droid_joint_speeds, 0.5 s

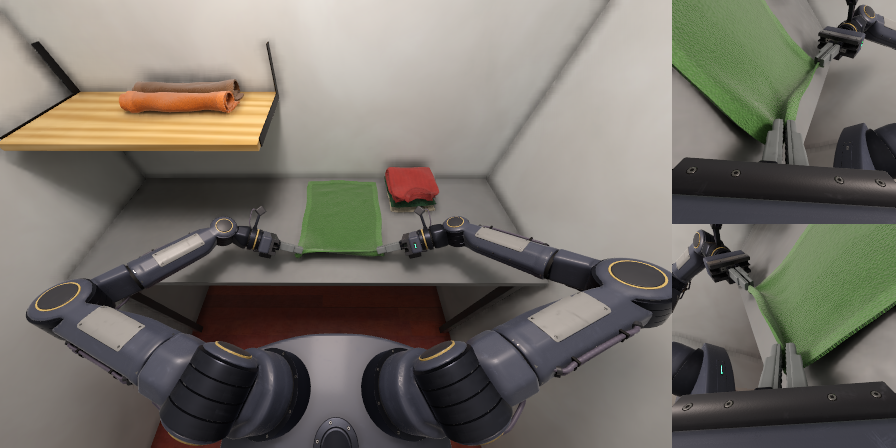R joints 63 58 56 106 -5 49 -56, 422 -145 856, 0 90 -44, 67 -33 -67, 5. L joints 67 71 70 108 -28 49 -35, 422 120 856, 0 -90 -44, -67 -33 67, 3. Torso joints 464. Base. Head 0 52. Camera 48 0 1471, 61 0 -79, 0 -100 0

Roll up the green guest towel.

[-0.14, -0.15, -0.27, -0.03, 0.46, 0.06, 1.01, 0.94, -0.09, -0.20, -0.25, -0.03, 0.53, -0.05, 0.95, 1.00, -0.006, 0.000, 0.000, 0.000, 0.00, 0.00]
